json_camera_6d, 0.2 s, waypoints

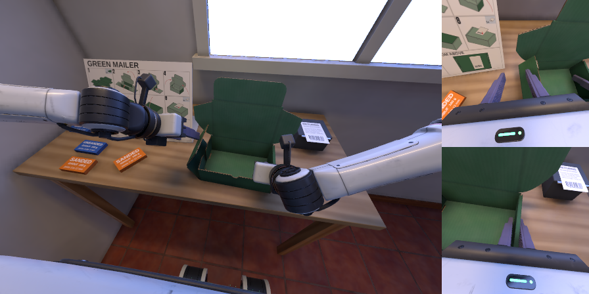R 168 67 506, 15 -2 99, 98 15 -14, 15. L -111 -36 484, 28 8 96, 96 1 -29, 57. Base. Head 8 47. Camera 1245, 0 -68 -73
{"right": {"position": [0.168, 0.067, 0.506], "rotation": [0.145, -0.988, -0.045, 0.979, 0.150, -0.140], "gripper": 0.015}, "left": {"position": [-0.111, -0.036, 0.484], "rotation": [0.030, -0.997, 0.076, 0.958, 0.007, -0.286], "gripper": 0.057}, "base": [0.000, 0.000, 0.000], "head": [0.141, 0.820]}

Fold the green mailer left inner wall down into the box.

{"right": {"position": [0.168, 0.067, 0.506], "rotation": [0.148, -0.988, -0.048, 0.979, 0.154, -0.133], "gripper": 0.015}, "left": {"position": [-0.081, -0.022, 0.484], "rotation": [0.017, -0.999, 0.043, 0.958, 0.004, -0.286], "gripper": 0.057}, "base": [0.000, 0.000, 0.000], "head": [0.141, 0.820]}
